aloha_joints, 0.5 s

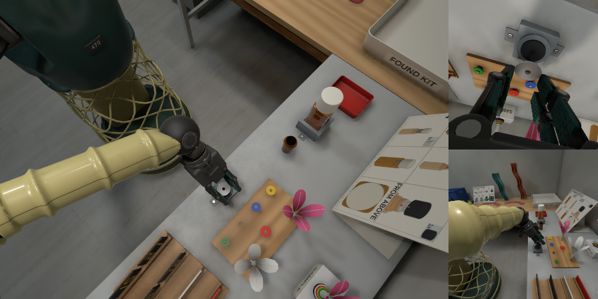R joints 111 32 61 117 63 64 -86, 751 -47 94, 53 0 -85, 1 100 1, 37. Torso joints 583. Camera 860 -122 784, -26 22 -94, 74 67 -5
[1.931, 0.564, 1.060, 2.041, 1.099, 1.124, -1.495, 0.33, 0.583]

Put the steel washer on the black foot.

[1.930, 0.562, 1.057, 2.049, 1.097, 1.127, -1.485, 0.30, 0.583]
